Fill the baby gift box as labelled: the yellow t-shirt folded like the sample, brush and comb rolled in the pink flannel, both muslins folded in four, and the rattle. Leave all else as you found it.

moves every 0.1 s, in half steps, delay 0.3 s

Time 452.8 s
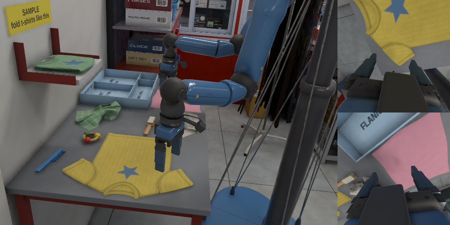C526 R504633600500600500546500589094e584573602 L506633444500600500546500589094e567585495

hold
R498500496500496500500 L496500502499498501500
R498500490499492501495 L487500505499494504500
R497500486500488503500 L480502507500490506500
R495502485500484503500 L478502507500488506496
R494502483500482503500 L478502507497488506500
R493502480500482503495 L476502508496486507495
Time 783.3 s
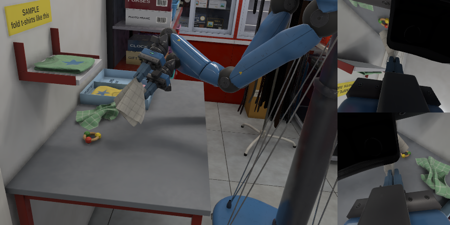C526 R479619537449548428416491553006e587607583 L473597524452559436584510446004e561587516

hold
hold
hold
hold
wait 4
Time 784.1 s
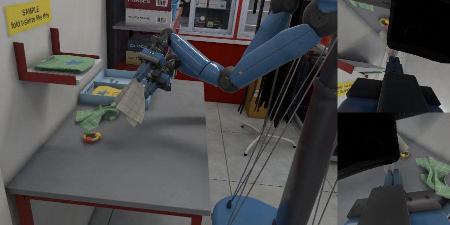C526 R479619537449548428416491553006e587607583 L473597524452559436584510446004e561587516

hold
hold
hold
hold
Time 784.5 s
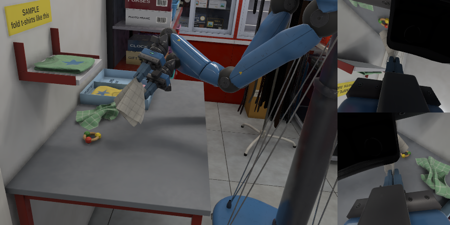C526 R479619537449548428416491553006e587607583 L473597524452559436584510446004e561587516

hold
hold
hold
hold
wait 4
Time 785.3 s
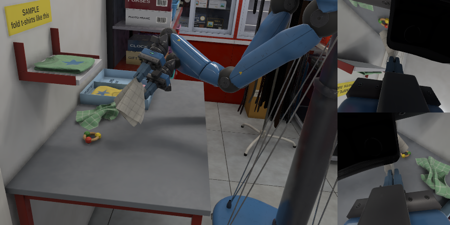C526 R479619537449548428416491553006e587607583 L473597524452559436584510446004e561587516

hold
hold
hold
hold
hold
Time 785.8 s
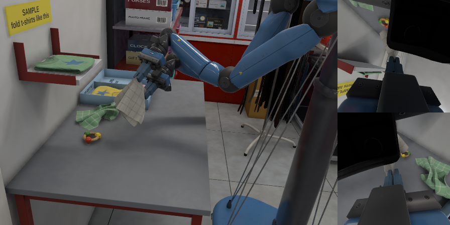C526 R479619537449548428416491553006e587607583 L473597524452559436584510446004e561587516

hold
hold
R492496490494500503500 L497494500494500500500
R486492479487502505500 L496490502489500503500
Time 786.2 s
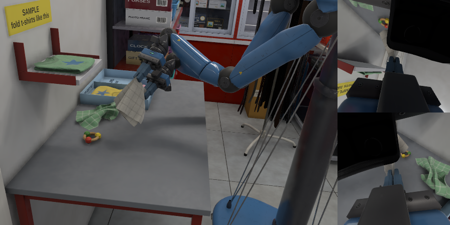C526 R479619537449548428416491553006e587607583 L473597524452559436584510446004e561587516

R483490474483502506500 L494486500485500508500
R482490473479500508500 L493484499482500508500
R479488470479500508500 L492480500480502507500
R477488469479500508500 L492480500479502508500
